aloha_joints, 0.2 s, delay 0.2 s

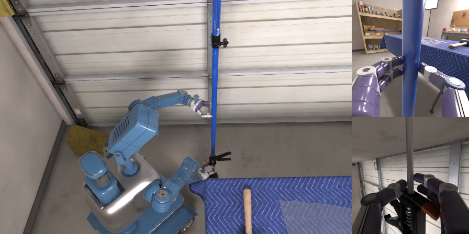R joints 74 -16 73 12 76 -96, 621 -84 201, 97 8 -25, -9 100 -2, 14, tips 0 -14 145, 12 13 147, -12 19 147. L joints 145 -11 81 105 -80 -28, 631 -80 815, 17 -98 0, -98 -17 0, 24, tips 0 21 145, 12 -20 146, -12 -20 147. Torso joints 235. Camera -189 -842 2216, 36 50 -78, 74 -67 -9
[2.534, -0.185, 1.415, 1.836, -1.388, -0.485, 0.19, 0.000, 0.021, 0.145, 0.012, -0.020, 0.146, -0.012, -0.020, 0.147, 1.293, -0.281, 1.278, 0.207, 1.330, -1.674, 0.11, 0.000, -0.014, 0.145, 0.012, 0.013, 0.147, -0.012, 0.019, 0.147, 0.235]

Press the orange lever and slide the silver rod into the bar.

[2.534, -0.184, 1.421, 1.833, -1.390, -0.489, 0.07, 0.000, -0.001, 0.135, 0.012, -0.003, 0.139, -0.012, -0.002, 0.140, 1.256, -0.269, 1.225, 0.195, 1.301, -1.664, 0.00, 0.000, -0.011, 0.145, 0.012, 0.010, 0.146, -0.012, 0.016, 0.146, 0.235]
